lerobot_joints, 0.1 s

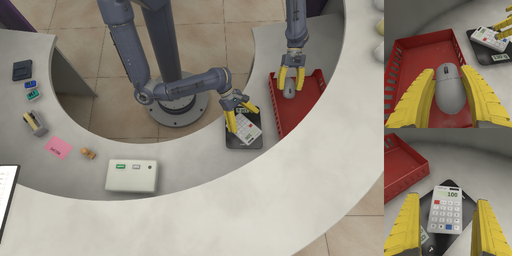R joints 18 21 -25 109 145 96 14, 653 -268 850, 73 -20 -66, -26 -97 0, 110. L joints 77 21 -113 70 141 -13 127, 748 -14 852, 37 -71 -60, -89 -46 0, 56. Camera 716 -713 1840, -23 28 -93, 84 54 -5
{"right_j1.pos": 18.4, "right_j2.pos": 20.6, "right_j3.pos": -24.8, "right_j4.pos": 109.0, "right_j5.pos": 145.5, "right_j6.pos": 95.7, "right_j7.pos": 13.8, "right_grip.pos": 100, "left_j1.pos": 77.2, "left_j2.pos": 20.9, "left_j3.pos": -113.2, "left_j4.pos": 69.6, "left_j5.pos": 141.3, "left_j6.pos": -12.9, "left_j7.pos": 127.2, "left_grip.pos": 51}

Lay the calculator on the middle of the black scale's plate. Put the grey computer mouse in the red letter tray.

{"right_j1.pos": 18.9, "right_j2.pos": 22.0, "right_j3.pos": -26.0, "right_j4.pos": 115.4, "right_j5.pos": 142.6, "right_j6.pos": 104.4, "right_j7.pos": 10.9, "right_grip.pos": 100, "left_j1.pos": 74.8, "left_j2.pos": 16.6, "left_j3.pos": -112.3, "left_j4.pos": 61.2, "left_j5.pos": 138.4, "left_j6.pos": -11.4, "left_j7.pos": 132.0, "left_grip.pos": 41}
